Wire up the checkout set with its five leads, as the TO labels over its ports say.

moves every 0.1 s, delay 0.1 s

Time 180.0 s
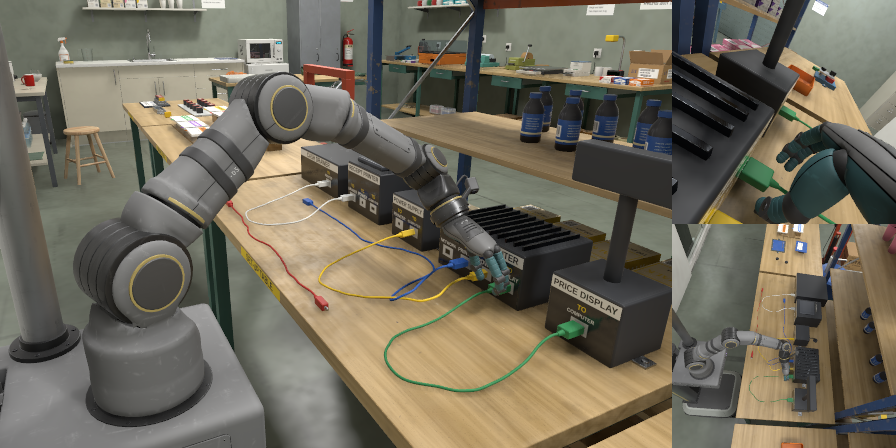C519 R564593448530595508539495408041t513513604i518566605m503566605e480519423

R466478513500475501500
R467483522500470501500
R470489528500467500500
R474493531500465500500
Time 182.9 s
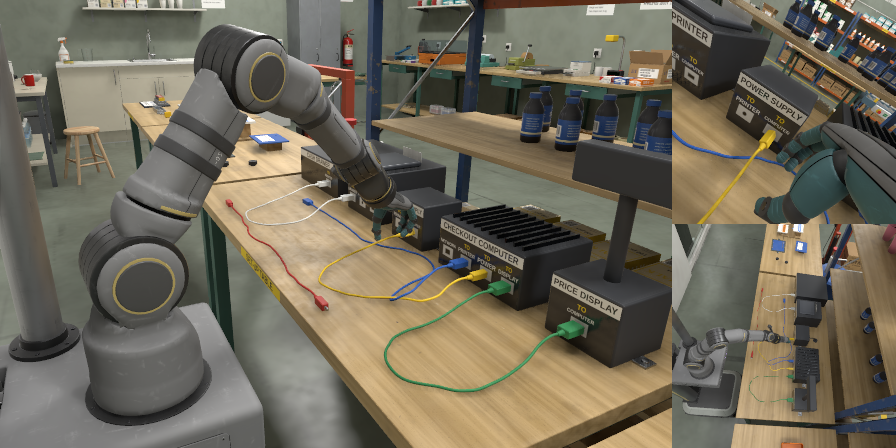C519 R528592497490595528588495548041t513513604i518566605m503566605e475508413

B500540501
B500550501
B499558501
B499564501
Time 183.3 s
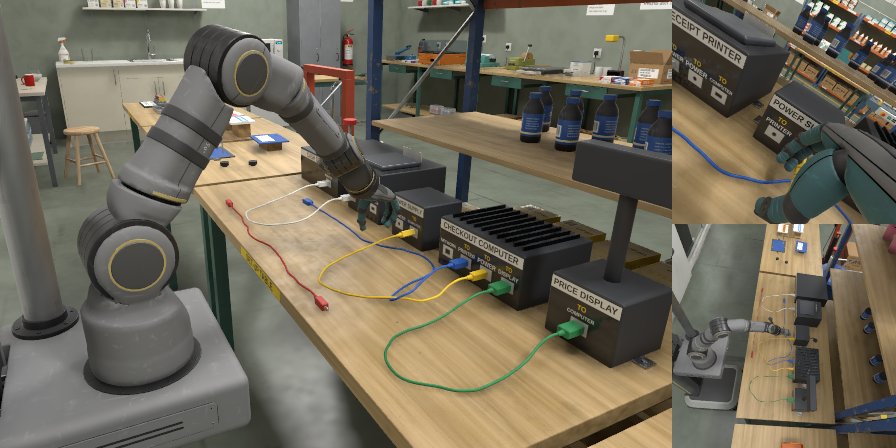C519 R519592514490596528588495548041t513513604i518566605m503566605e467508429

B499569501
B500573501
B500575501
B500575501
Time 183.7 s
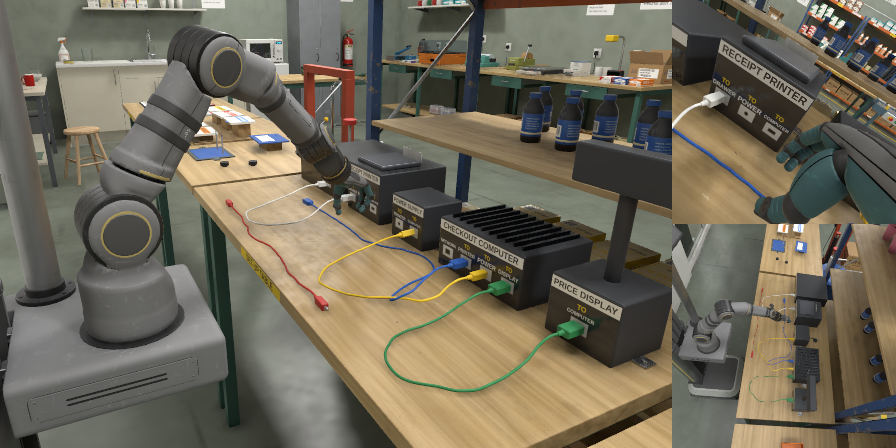C519 R505592539490596528587495548041t513513604i518566605m503566605e453508455

B500574501
B500571501
B499567501
B499561501
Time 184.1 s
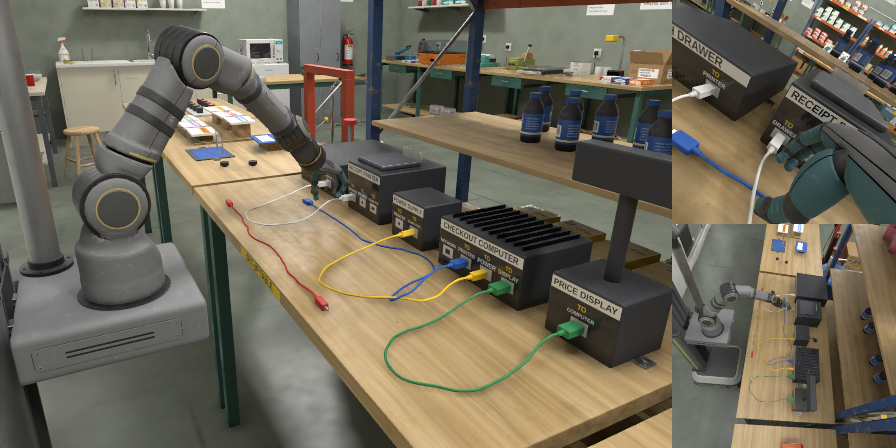C519 R492592565490596528587495549041t513513604i518566605m503566605e440508480

B500554501
B500545501
B500536500
B500525500
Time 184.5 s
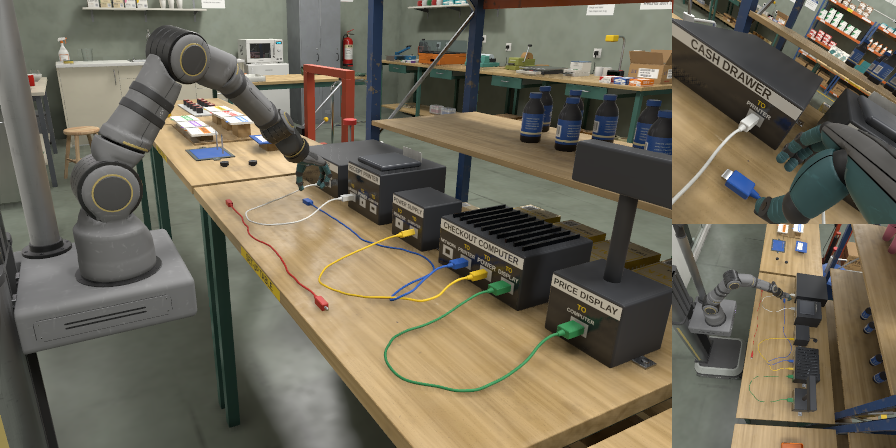C519 R483592582490596528587495549041t513513604i518566605m503566605e431508496

B500515500
hold
hold
hold
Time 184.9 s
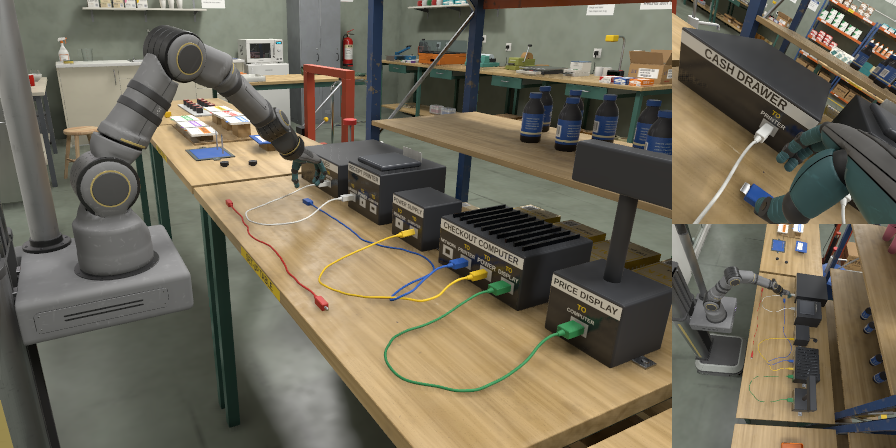C519 R481592585490596528587495549041t513513604i518566605m503566605e429508500

hold
hold
R503507497t500505500i500495500m500495500
R505515495
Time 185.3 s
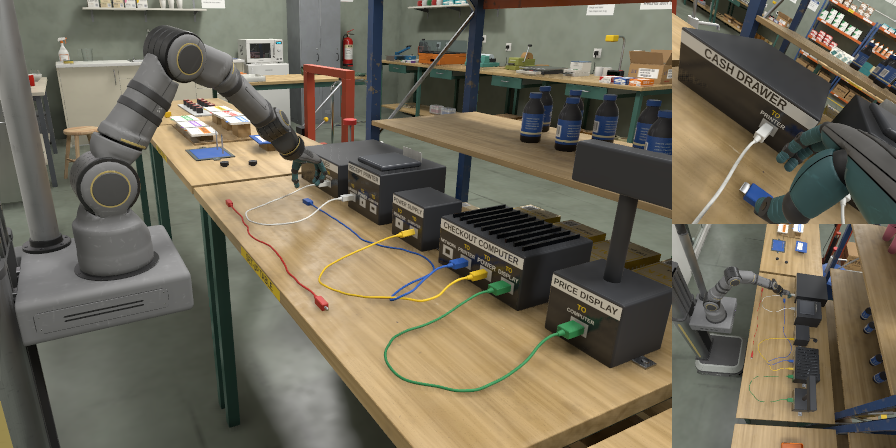C519 R481592585490596528587495549040t513513604i518565605m503566605e430508500

R506523494t500505500m500495500
R506527494t500504500i500496500m500495500
R505526495t500504500i500496500m500495500
R503523497t500504500i500496500m500495500
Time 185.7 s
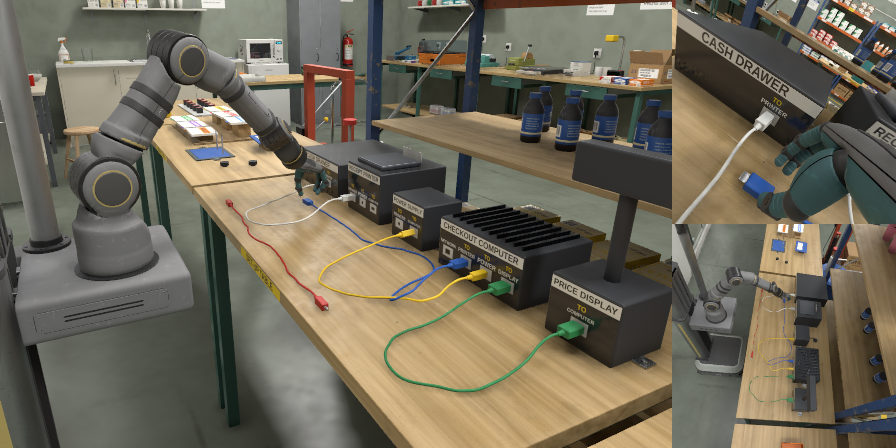C519 R483600583490596528587495549028t513519604i518559605m503559605e430510504

R502517498t500504500i500496500m500495500
R501511499t500504500i500496500m500495500
Rt500504500i500496500m500495500
Rt500504500i500496500m500495500
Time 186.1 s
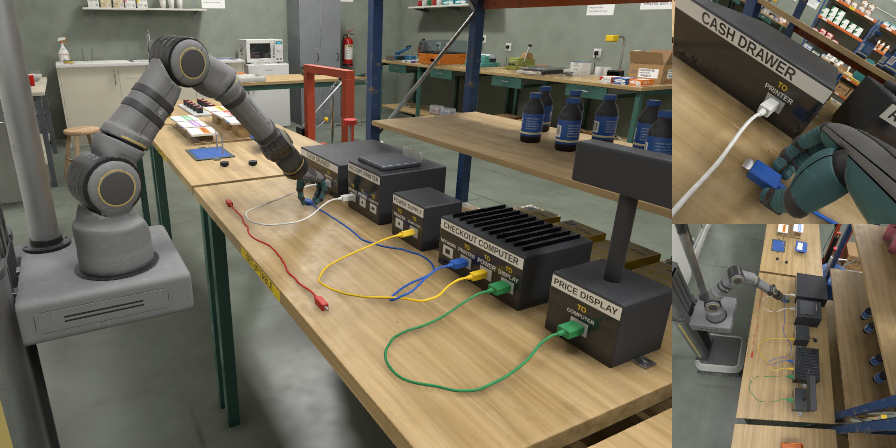C519 R483604583490596528587495549018t513523604i518555605m504553605e429512507

Rt500504500i500496500m500495500
Rt500504500i500496500m500495500
Rt500499500i500501500m500495500
Rt500508497i500495498m500499499
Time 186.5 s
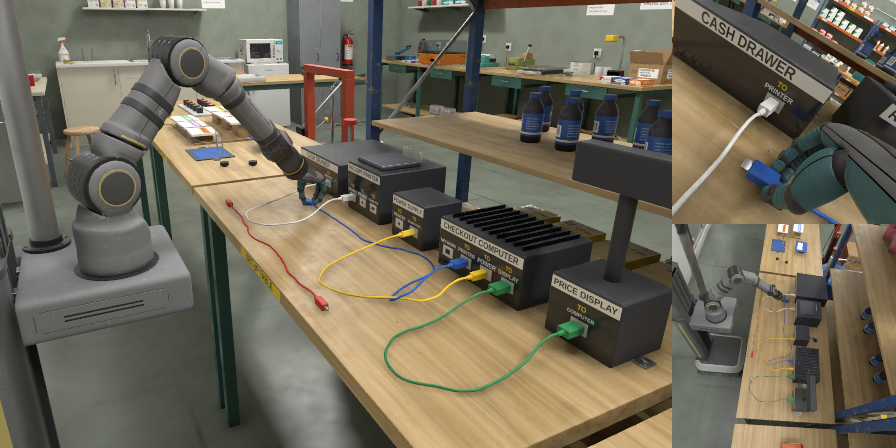C519 R483604583490596528587495549014t513524605i518552606m504549605e429512507

R500502499t501517494i499490496m500497498
Rt502524491i499485495m500495497
Ri499486495m500494497
Rm500493497
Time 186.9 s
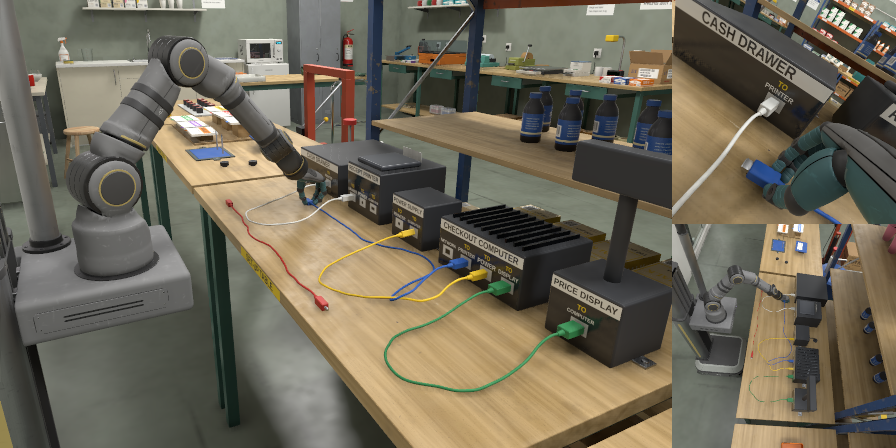C519 R483604583490596528587495549011t513527604i517552605m503550605e428512508

R501500499
R501491499500501500500
R501482498500504500500
R502472496500509500500t503518493i500487495m501496498
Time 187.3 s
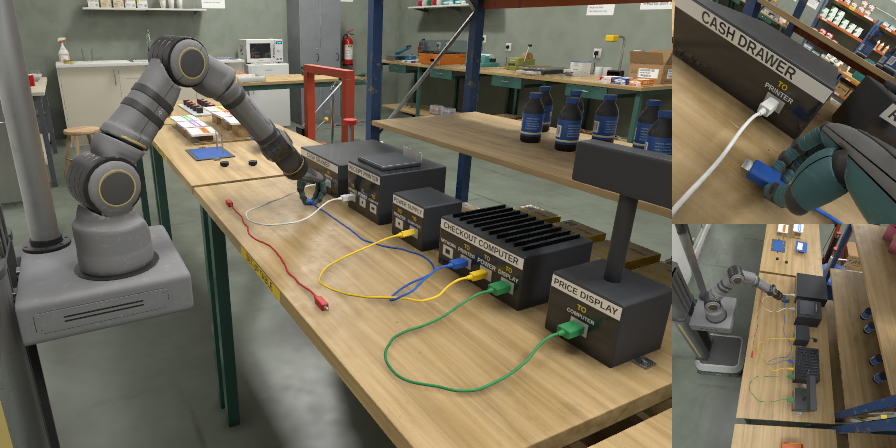C519 R483603583490596528588495548010t512527604i517552605m503548604e429511506

R502467492500516500500t502514495i500490496m501498499
R504468485500523501500
R506471478500528500500
R509476472500531500500m500497499
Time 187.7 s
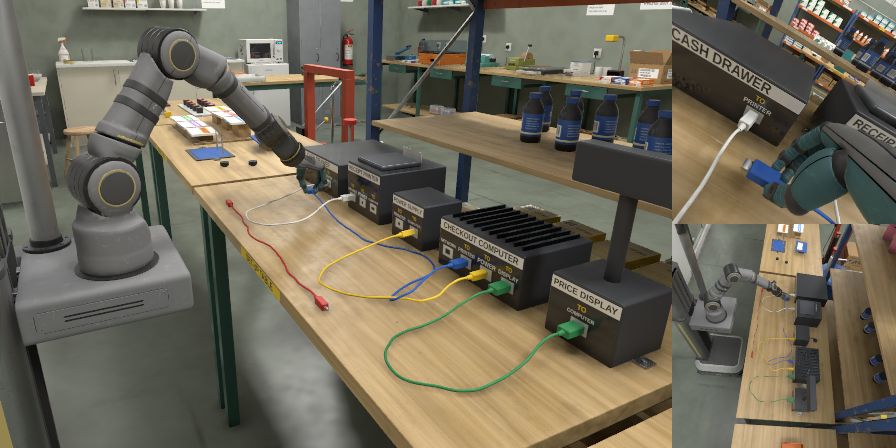C519 R484593580496596529595495530011t513527604i518552605m504549604e423507503

R510482468500533500500e477491499
R510487467500534500500t502516495i499487496m500496499
R510492467500535500500t503518494i499486495m500495498
R510495467500535500500t502516495i500487496m500496498
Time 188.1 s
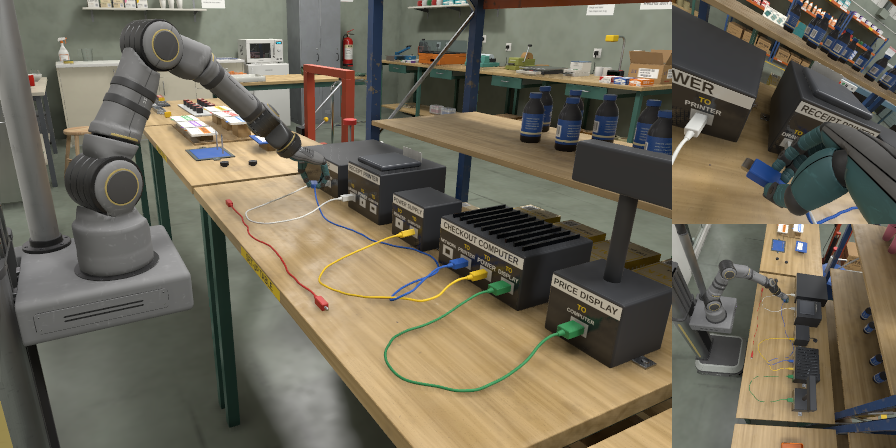C519 R488589570506595529600495496011t513527604i517552605m503549605e417504503

R511497467500535500500t503518493i500486495m500495498
R511498468500535500500t502516494i500487495m500496498
R511499468499535500500t502514495i499489496m500497499
R511500468499535500500
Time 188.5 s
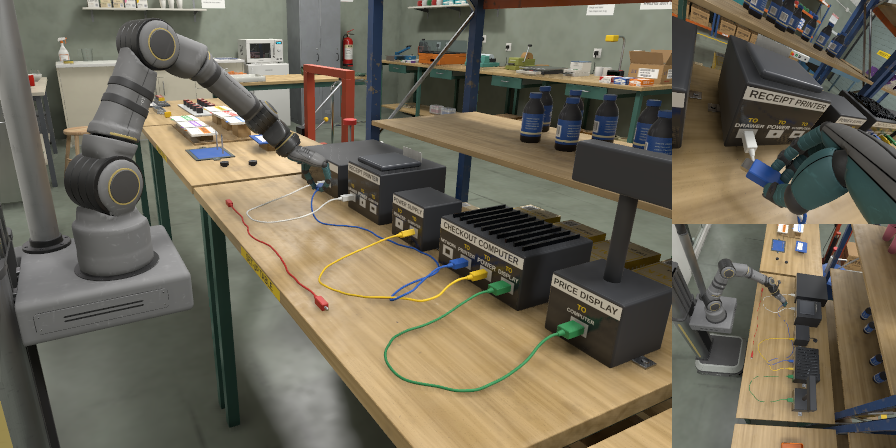C519 R491588561516595525592495460011t513527604i518552605m503548605e417505504

R512500468499535500500
R513501467500535500500
R515503467500534500500
R518505469500533500500
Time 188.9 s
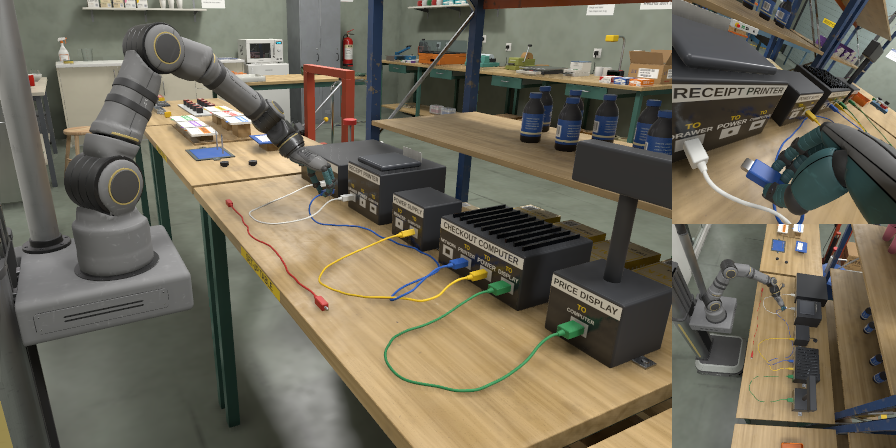C519 R495588551524595518571495430011t513527604i517552605m503548605e419507507

R520508472499531500500
R522511478499528500500
R522514485499524500500
R521516493500518500500
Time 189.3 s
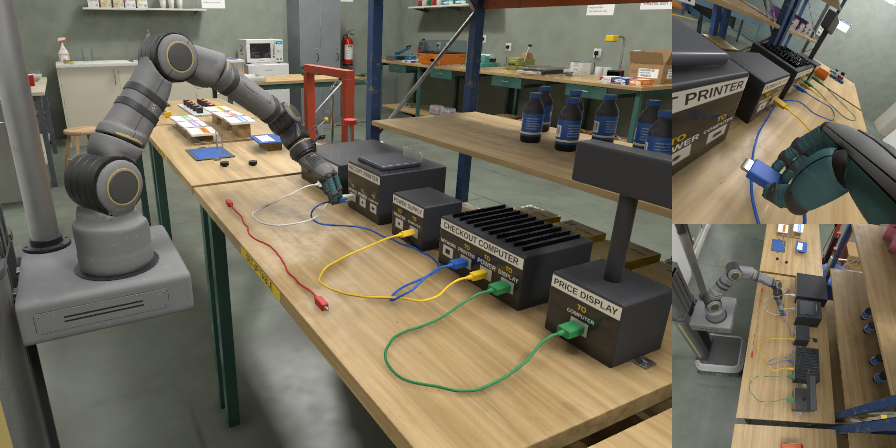C519 R501591543528596509547495412011t513527604i517552605m503548605e424512512

R519516499500512500500t502517494i500488495
R516514503t502519493i499486495m501496498e512520514
R513511504t503521492i499485494m501495498
R508507503t502518493i499487495m500496498
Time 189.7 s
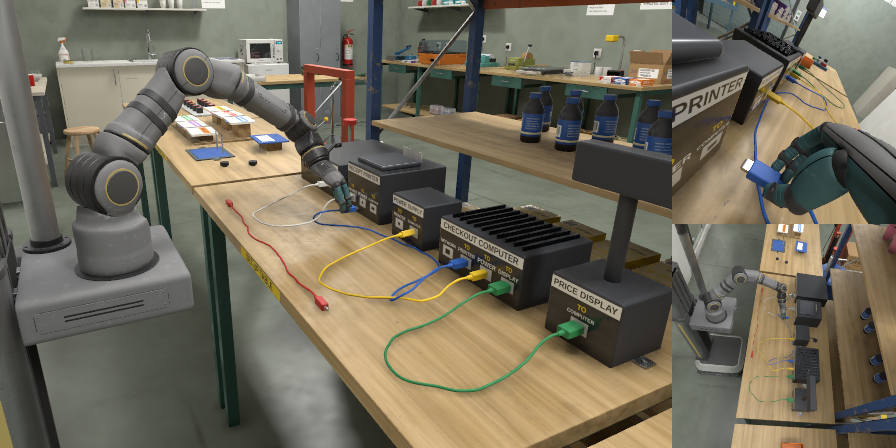C519 R507596543529596506537495407011t513527604i517552605m504548605e429519516

Rt502515495i500488496m500497499
R502501500t502514495i500489496
hold
hold
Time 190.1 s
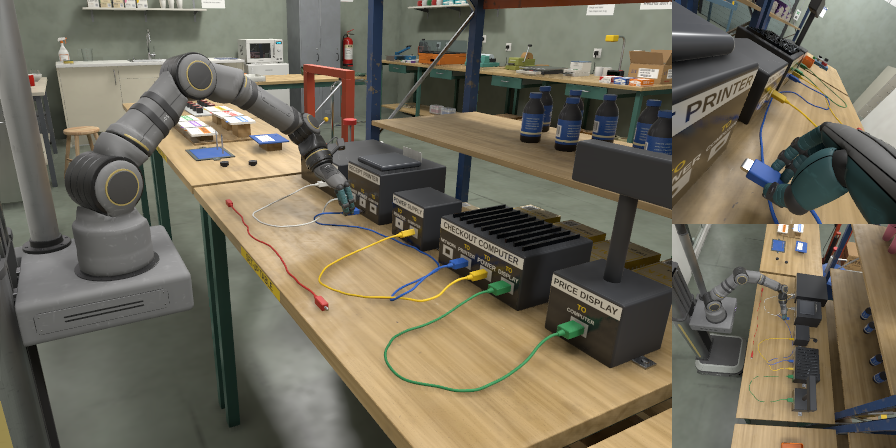C519 R508597544529596506537495407011t513527604i518552605m504549605e429520517

hold
R505500502499502499500
R509500504498503499500
R512500505498504499500
R513500505497503499500
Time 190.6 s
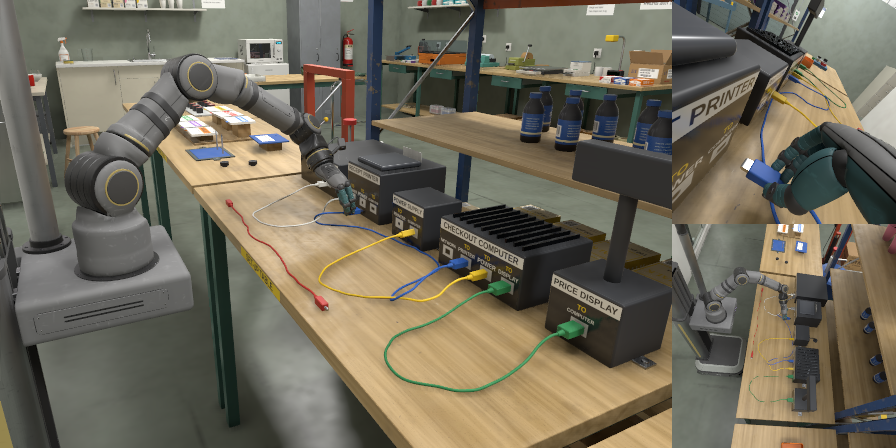C519 R509597545529595505536493407011t513527604i518552605m504548605e431522518

R511500505498503499500
R510500504498502499500
R507500503498502499500
R506500502
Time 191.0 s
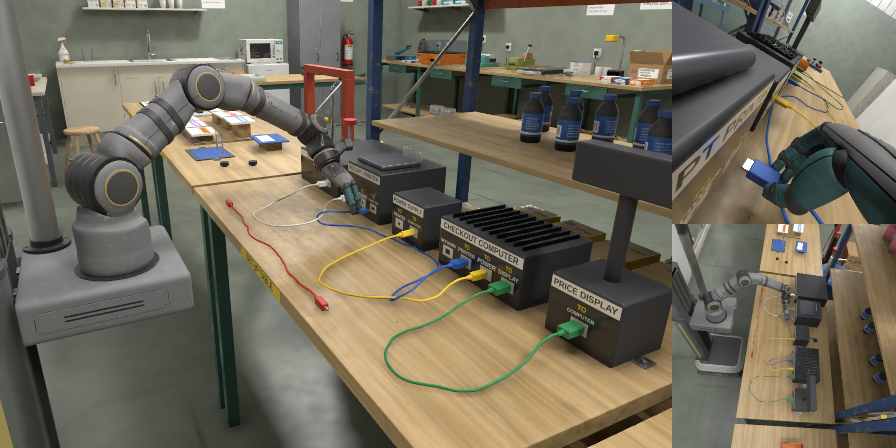C519 R512597546530595501533491406011t513527604i518552605m504548605e433527520

R505499501
R504499501
R504499502
R505499502
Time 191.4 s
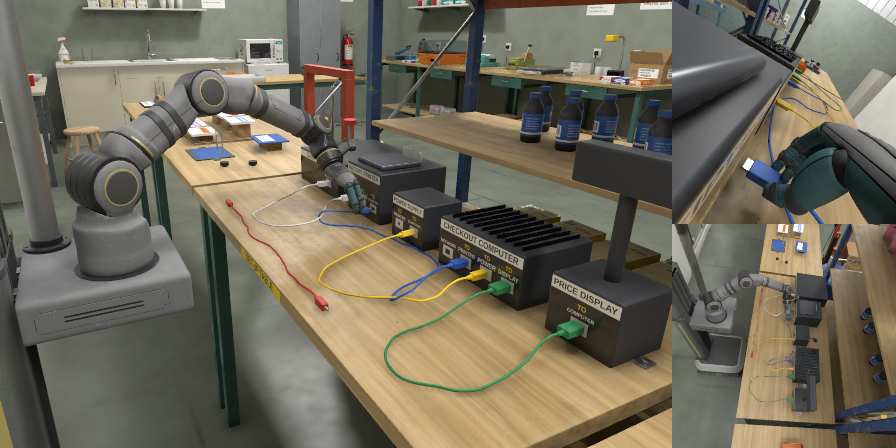C519 R514597547531595500532490406011t513527604i518552605m504548605e434528521

R505500502
R506500503
R506500504
R506500504t502516494i499487495m500496498
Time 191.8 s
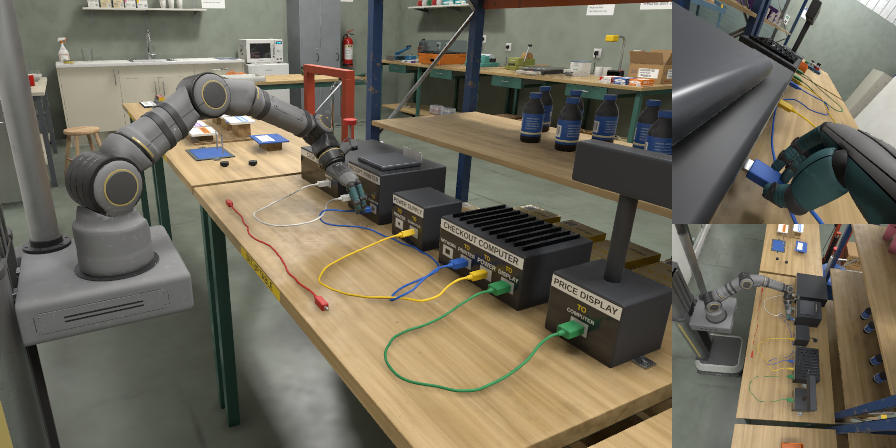C519 R515597547531595500532490406011t513527604i518552605m503549605e435530521

R506500504t503518494i499486495
R505501503501500499500t503520492i499484494m501495497
hold
Rm501494497
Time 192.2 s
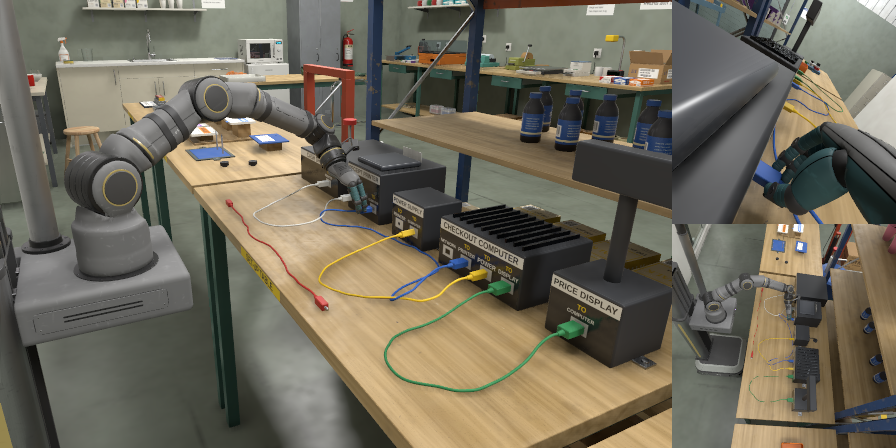C519 R515597548531595500531489406010t513528604i517553605m503549605e436531522

Rt503519493
hold
Rt504522491i500481492m501492497
R505500503501498500500t505528486i500477489m501490495
R507500503501496500500t505529486
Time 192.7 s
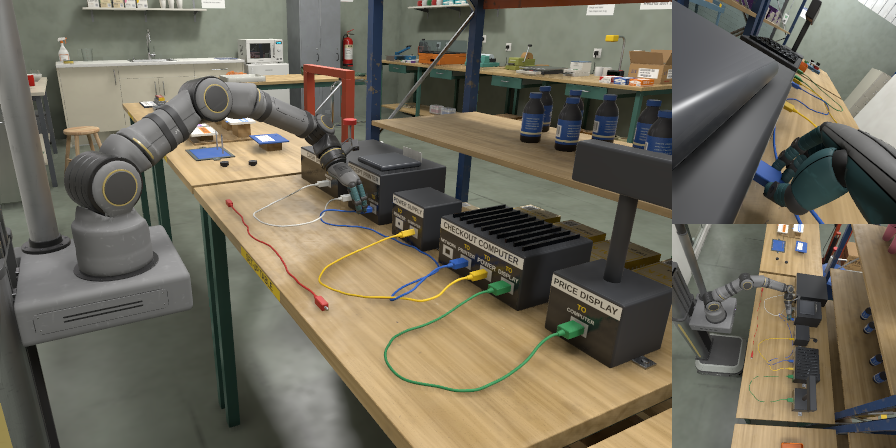C519 R515597548531595500531490406010t512528604i518552605m503549605e436531522

R509500504501495500500t505530485i498476489m501489495
R510500505501494500500
R511500506t505531484i500477490
R509501506501496500500
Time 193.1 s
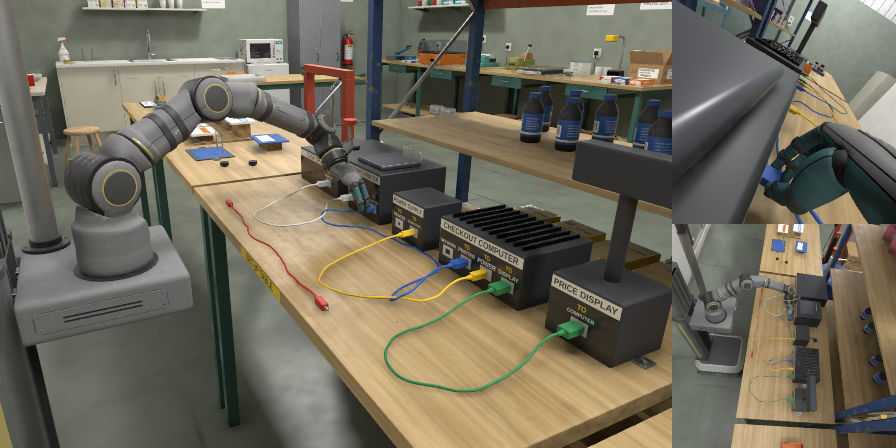C519 R517597548530595501535490407009t512529603i519553605m503549605e436531521

hold
hold
R508501506i499475489m501487495
hold
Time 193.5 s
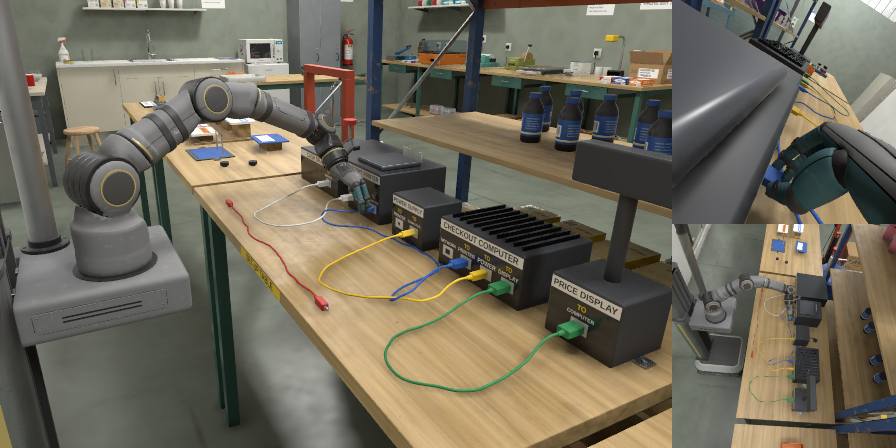C519 R517597548529596501536490407009t511530603i517553606m502550605e437532521

hold
hold
R504500502t506530485
R501500499t505521491i501482493m502492497
R500500499t503502499i502497498m502503499
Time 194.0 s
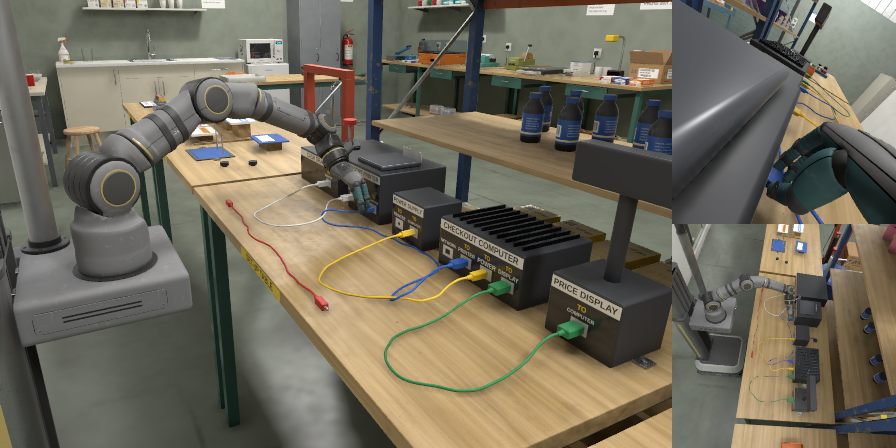C519 R517597548530596502536490407009t510530603i516553606m501550605e436531521

Rt503488501i501508500m501511500
R501500500501499499500t502486501i501510500m500514500
Rt502485501i501510500m501514501
Rt500493500i501505500m502507500
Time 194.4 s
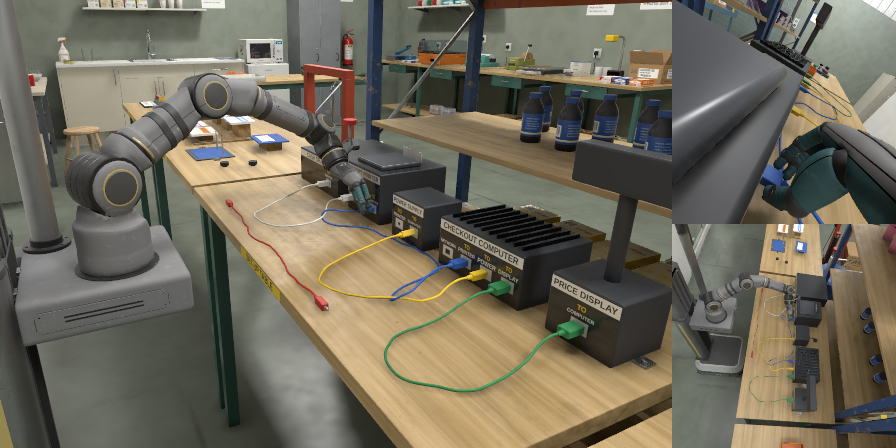C519 R517597548530595503537491408028t513520604i517561605m502560605e436530521

Rt500498500i500501500m502501500
R500498499i500499500
R499491499t500501500m500498500
R496484497i500499500
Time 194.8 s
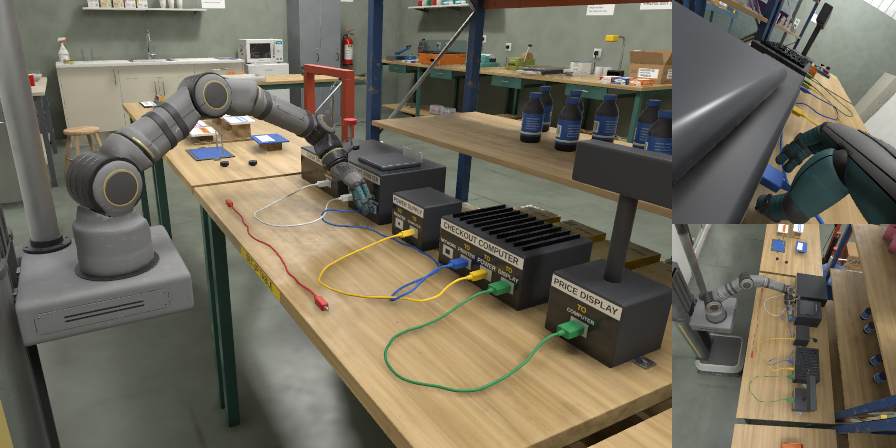C519 R517597548531595503538491408036t513515604i518563605m504564605e436529520

R488481493
R479483488
R473489485e478471491
R472494484
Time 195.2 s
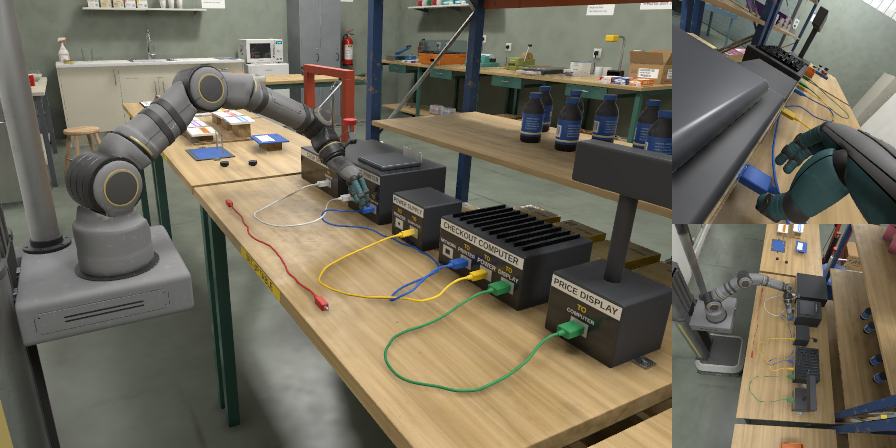C519 R514592547531595503538491408035t513516604i518563605m504563605e432522518

R475498486
R480499489
R487500492
hold
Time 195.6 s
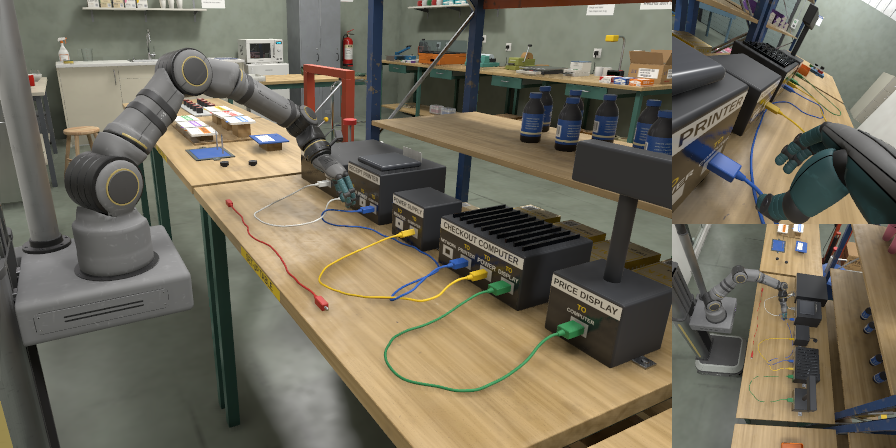C519 R506591543531595503538491408034t513516604i518563605m504563605e427517515

hold
hold
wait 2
Rt500497501i500504501m500496498
Rt499490501i498513501m500484489
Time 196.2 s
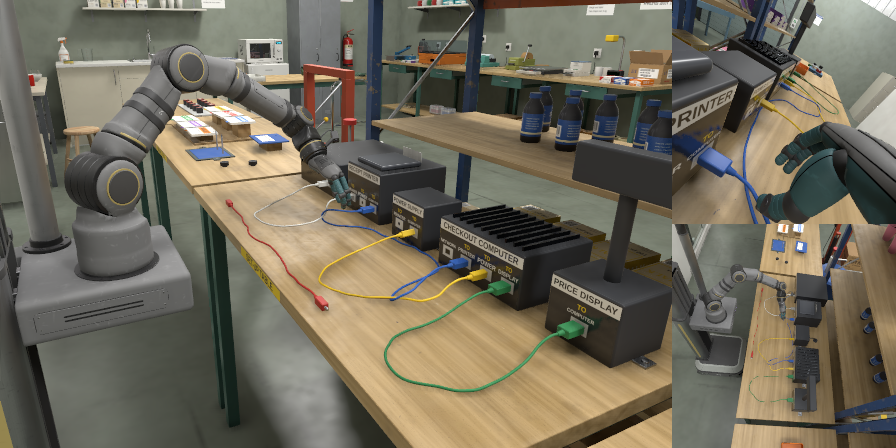C519 R505591542531595503538491408035t513515604i518563606m504562605e426516515

Rt500481501i497521500m501477475
Rt500477499i496522498m501479463
Ri497515497m502488472
Rt500490498m501496482
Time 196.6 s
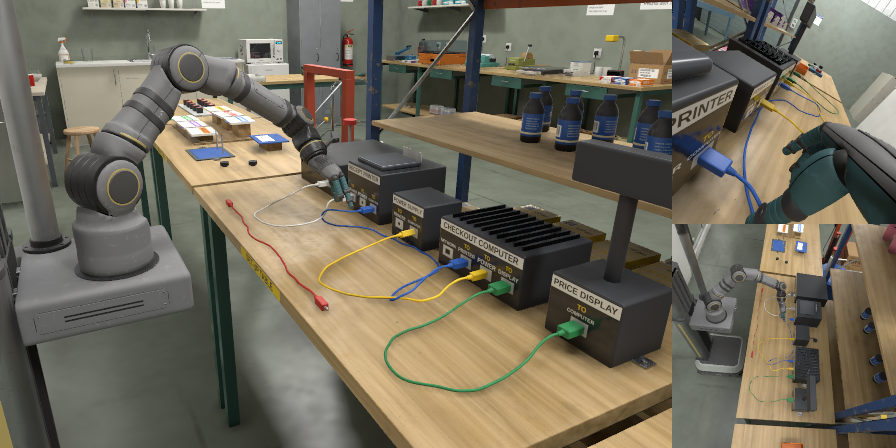C519 R505591542531595503538491408055t513494604i514587605m505537570e426516515

Rm500499493
Rm500500496
R500498499t500507501i499497501
R497490499t500512501i499492501
R492481499500499500500t500515501i500488501
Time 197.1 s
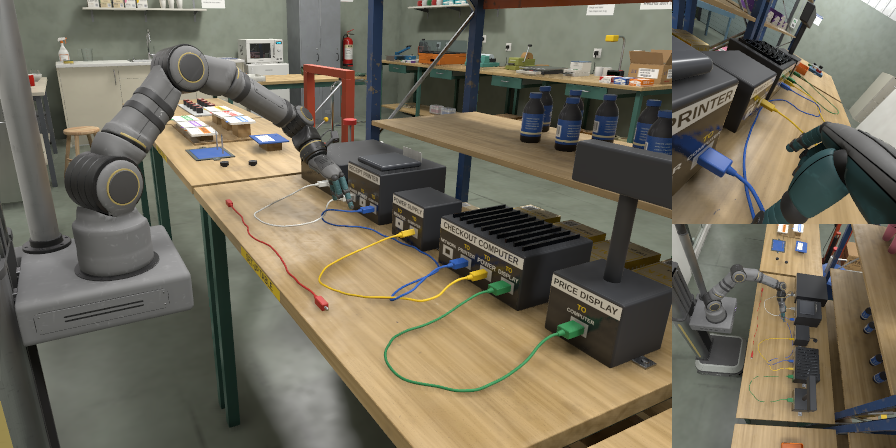C519 R505591542531595503538491408057t513493604i513588604m505536563e426516515

R480473504501495498500t500513500i500489500
R468472512502490497500t500512500i500488500
R454478522504483494500t500507500i500487500
R446487532505477492500t500508500i500489500
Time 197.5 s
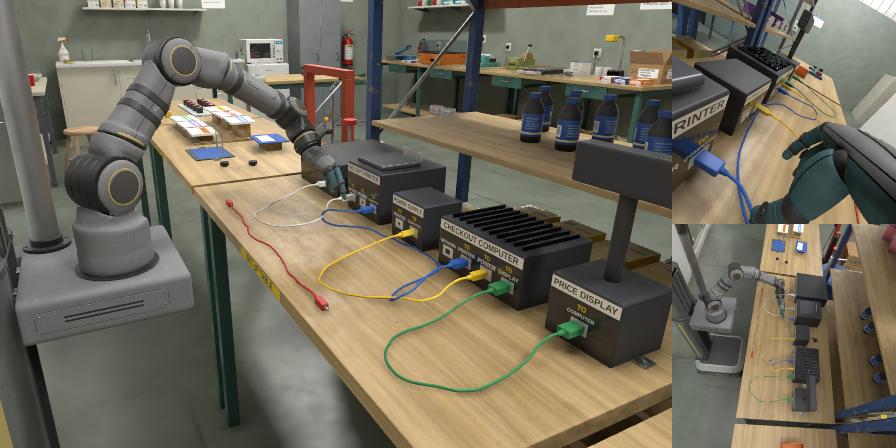C519 R499583544532594506542491410034t513509604i513573605m505536563e420509510

R442496537507472491500t500511499m500500499
R442502539508469491500t500501500i500499500
R444504538509468492500t500499500i500498500
R447505536510468493500t501511498i502484497m500500498
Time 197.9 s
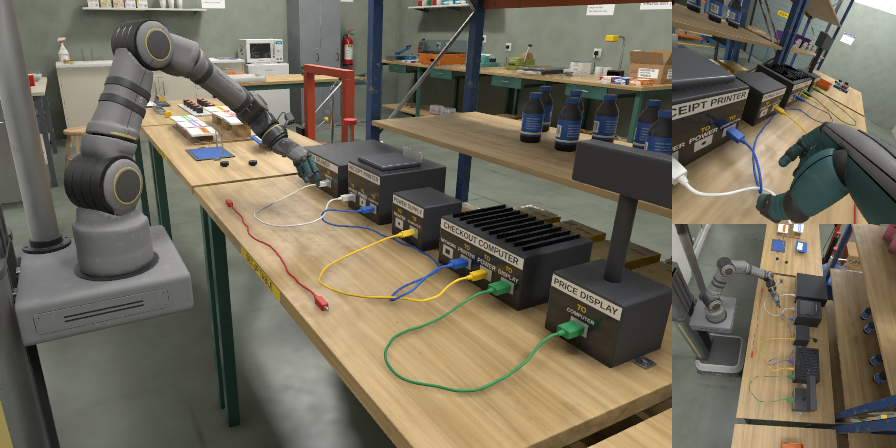C519 R482582555537590522565492425022t513516604i513565605m505537562e410503504

R450506535511468493500t500501500i500499500m500500501
R452506534512468494500t500499500m500500501
R453506534512468495500m500500501
R453506534512468496500
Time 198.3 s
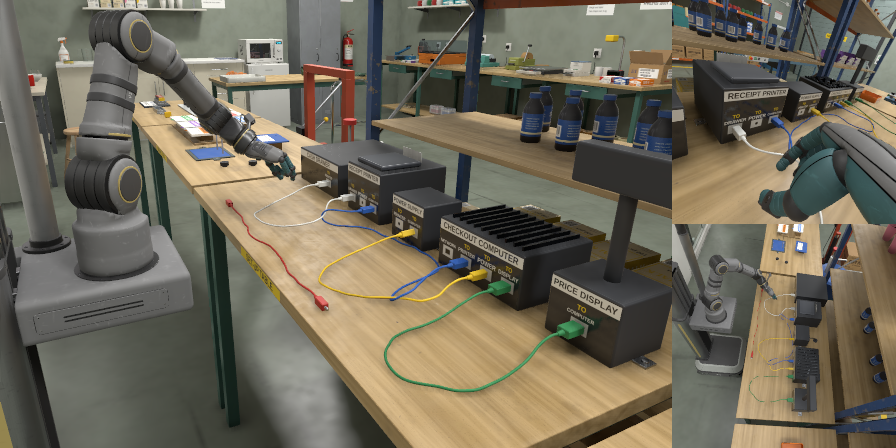C519 R467583566533584544586493449019t513517604i513562605m505536563e405500498

R453506534513468497500t500499500
R454506534513468498500
R453506535513468499500
R453507536513468500500
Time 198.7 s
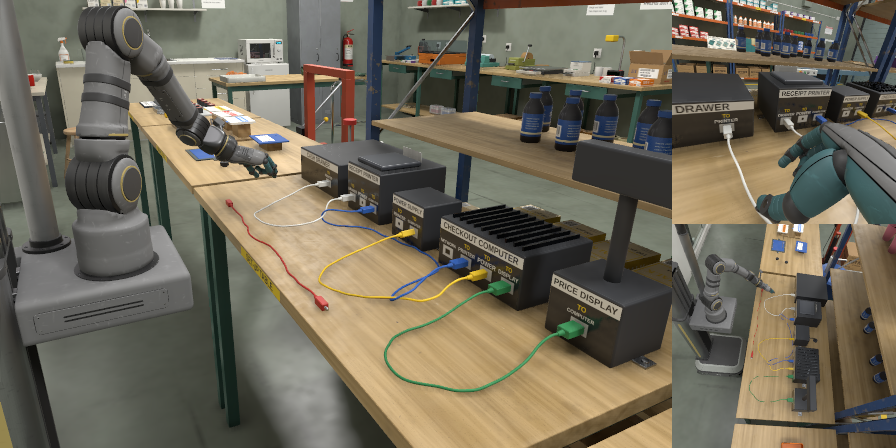C519 R452585577518576563598494479022t513515604i513563605m505537562e403499496

R451509537513468501500
R451511538512468502500
R452513537511470503500
R453514536510473504500
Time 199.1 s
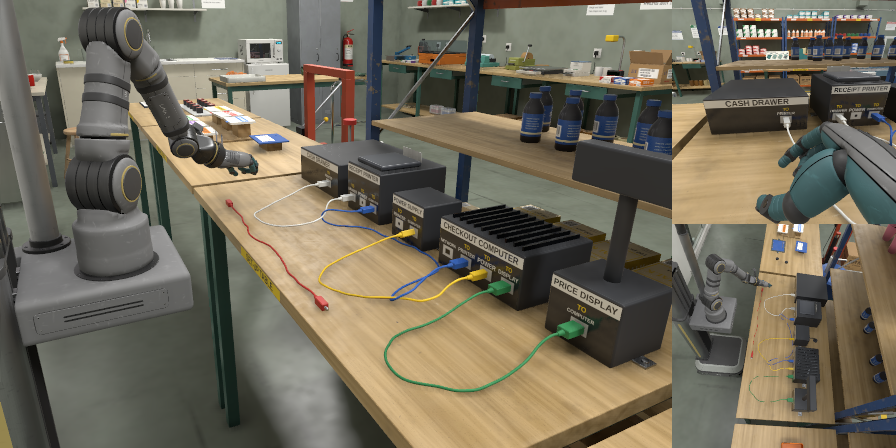C519 R436587589495567574599495511022t513515604i513563605m505537562e403500500

R459514532509478504500e504511526
R465513527507482504500
R473511522506486503500
R479509517504490502500
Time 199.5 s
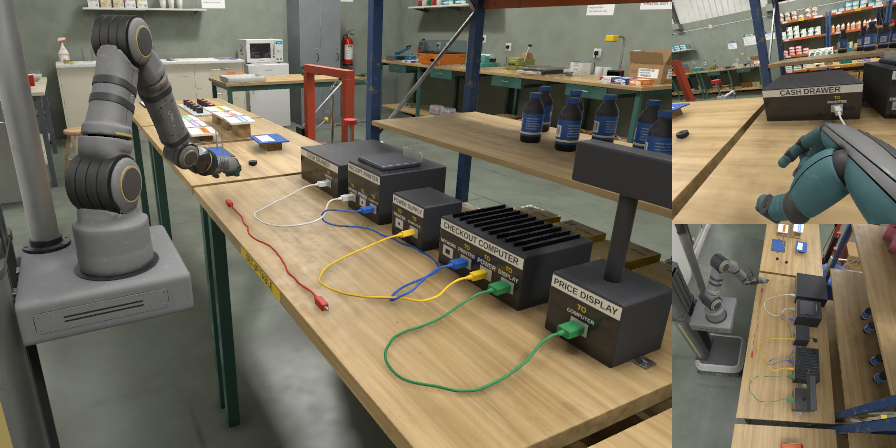C519 R423591599475560576594497533022t513515604i513563605m505537562e405504507

R487506511
hold
hold
hold
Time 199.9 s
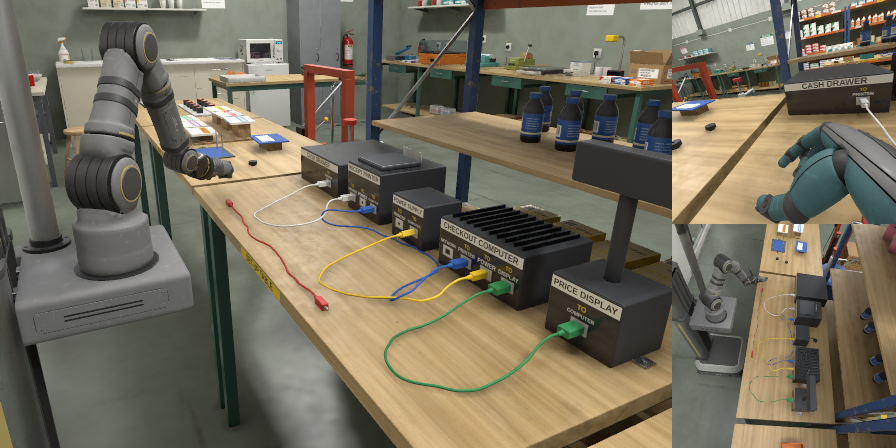C519 R418593602469557576592497540022t513515604i513563605m505537562e405505510

hold
hold
hold
R502499499
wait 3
R501499499 B500499500
B500490500
B500475499
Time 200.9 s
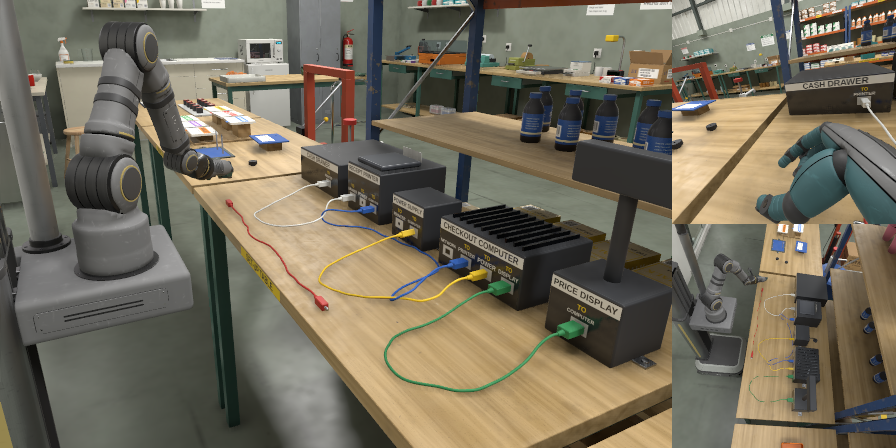C519 R418593602469557576592497540022t513515604i513563605m505537562e406505509

B501458499
B501449499
B501448499
B500457499
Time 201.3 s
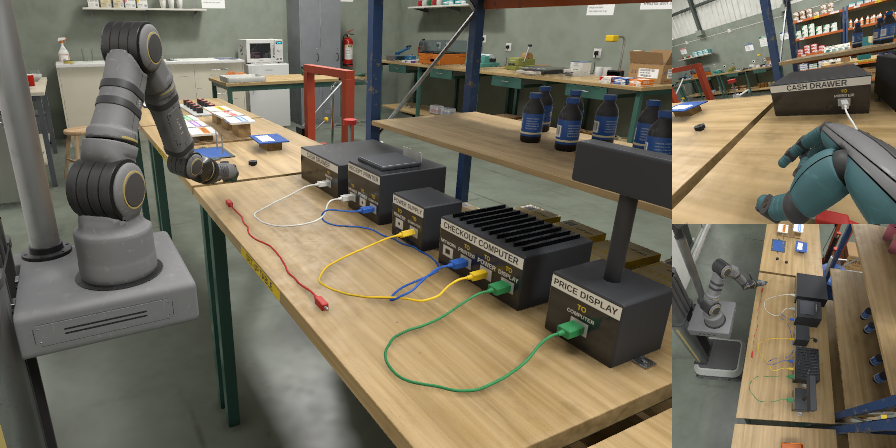C519 R427593587469557576592497539022t513515604i513563605m505537562e414505493

B500472500
hold
hold
hold
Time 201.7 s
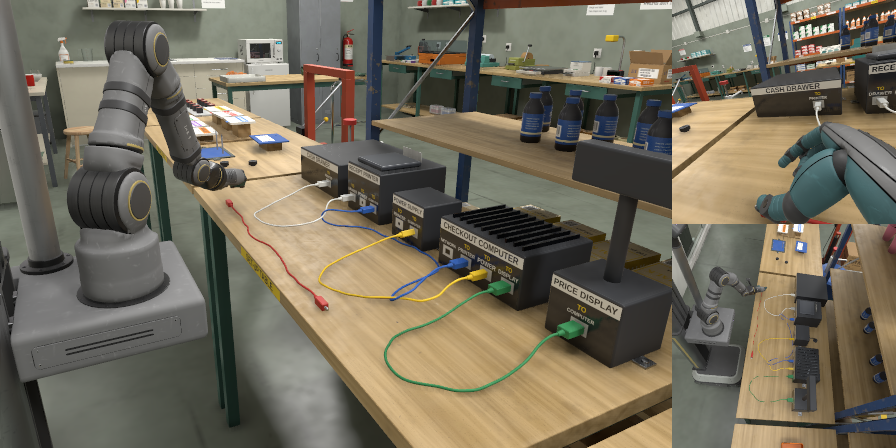C519 R431593579469557576592497539022t513515604i513563605m505537562e418505487

hold
hold
hold
hold
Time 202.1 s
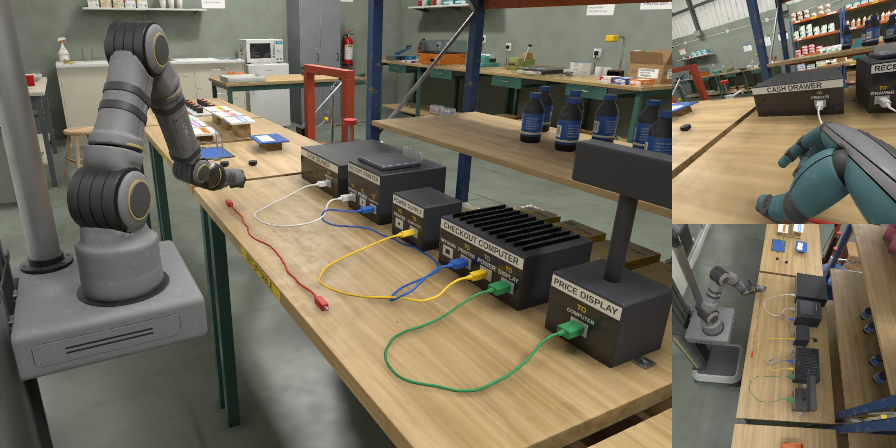C519 R431593579469557576592497539022t513515604i513563605m505537562e418505487

R501507499t500505500i500496500
R501515499
R501523499i500496500
R501526499t500504500i500496500
R501525499t500503500i500496500
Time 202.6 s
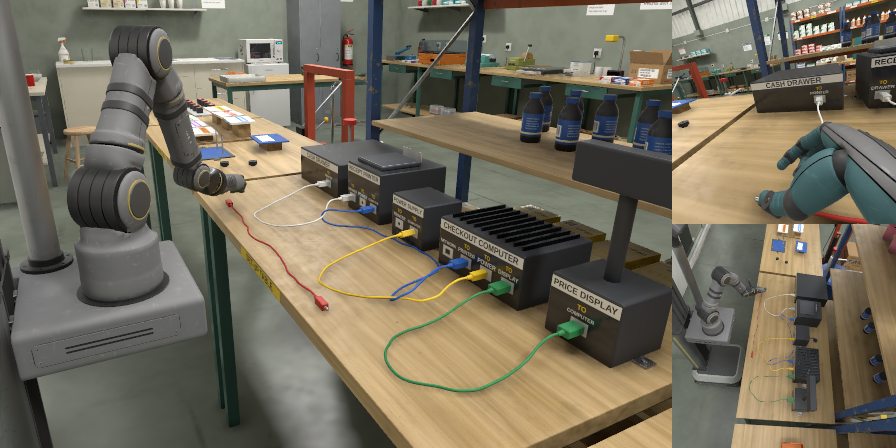C519 R431598579469557576592497539015t513520604i513559605m505536562e419508491

R501522499t500503500i500496500
R501517499t500503500i500496500
R501511499t500504500i500496500
Ri500496500
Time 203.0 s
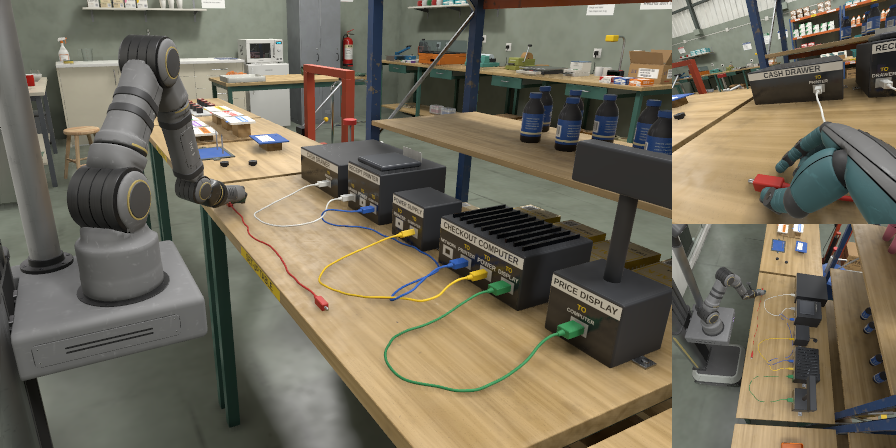C519 R431605579469557576592497539010t513523604i513555605m505536562e420512495

Rt500504500i500496500
Rt499504500i500496500
Rt499504500i500495500
Rt499504500i501495500
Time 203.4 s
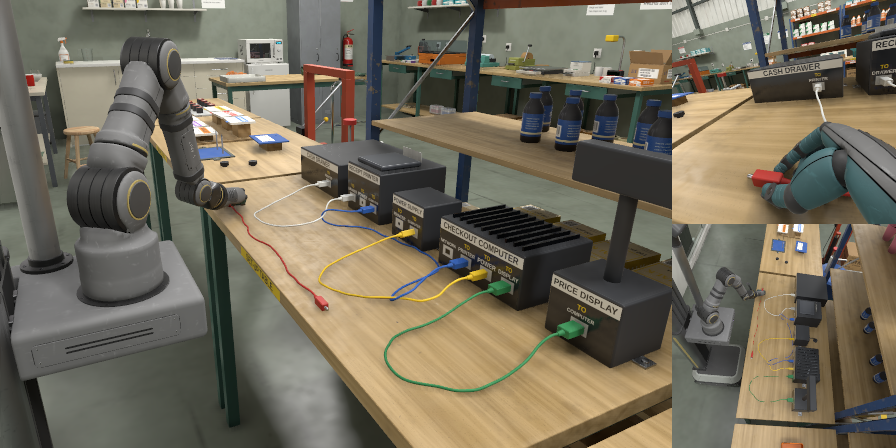C519 R431605579469557576592497539004t514527605i513551606m505536562e420512496

Rt499502499i500497499
Rt500510497i502491497m500500498
Rt501516494i503485493m500500497
Rt500511497i502491497
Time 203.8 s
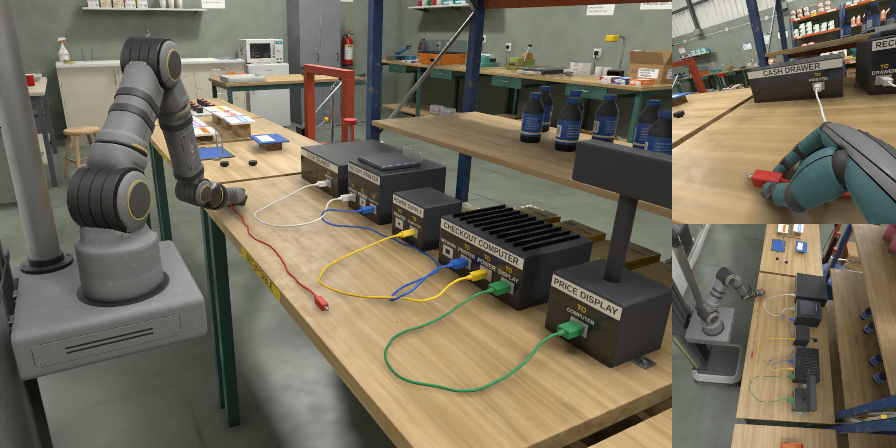C519 R431605579469557576592497539002t514528604i514549605m505537561e420512496

R501494500t499508498i500493498m500500497
R500484499500501500500i500494498m500500497
R505471498500505500500
R511460494500512500500t501507498i501492497m500500497
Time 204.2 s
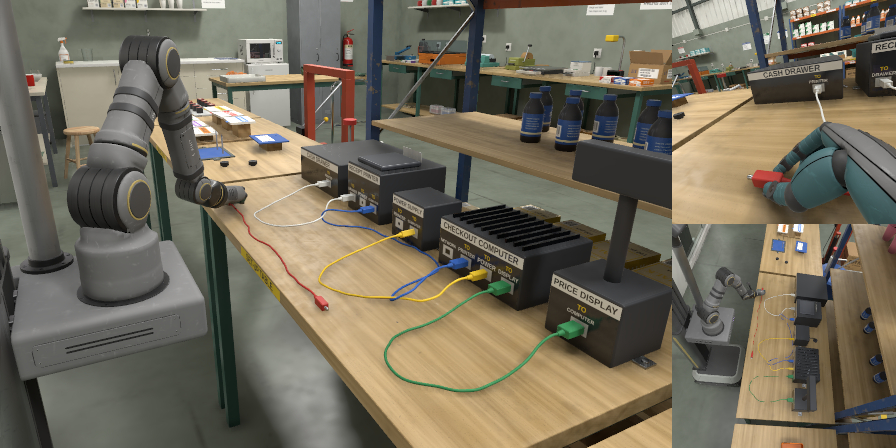C519 R431602579470557576592497538002t513528604i513549605m505537557e419510493

R523458488500519500500
R536463482500526500500
R547473478500531499500i501493498m500500498
R552483476500534499500t501510497i501491497m500500498
